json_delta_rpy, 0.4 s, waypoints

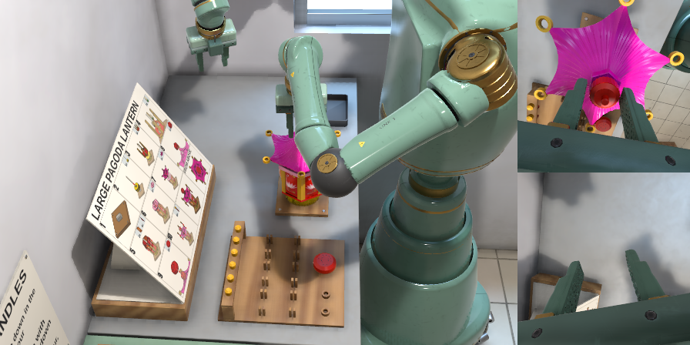R 538 -199 263, 6 -26 -96, -97 -22 0, 50. L 343 31 214, -1 0 -100, -99 13 1, 39. Base. Camera 475 1182 1220, -2 -72 -70, -100 7 -5

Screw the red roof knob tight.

{"right": {"position": {"x": -0.1, "y": 0.1, "z": 0.1}}, "left": {"position": {"x": 0.5, "y": 0.3, "z": 2.2}, "rotation": {"roll": 0.1, "pitch": -0.3, "yaw": 54.4}}, "base": {"forward": 0.0, "left": -0.1, "turn_left": 0.0}}
